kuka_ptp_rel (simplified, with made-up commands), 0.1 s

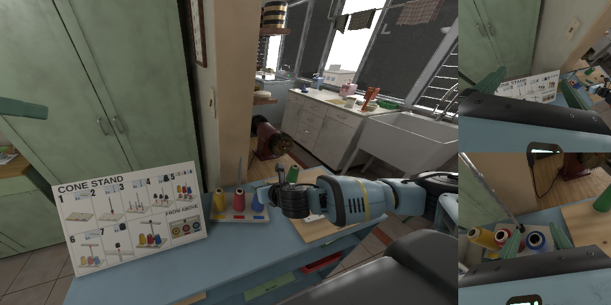R joints 82 63 -94 130 13 -68 -93, 488 -272 149, 81 -3 -58, -3 -100 1, 58. L joints 15 130 28 124 -70 35 31, 436 234 531, 78 -34 -53, -43 -90 -5, 110. Torso joints 500. Base. Head -17 34. Camera 121 -26 603, 79 -24 -56, -29 -96 0

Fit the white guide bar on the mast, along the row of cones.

R: PTP_REL {A1 0.98, A2 0.28, A3 0.78, A4 0.23, A5 3.62, A6 -2.28, A7 -0.08}
R: GRIP(55.3)
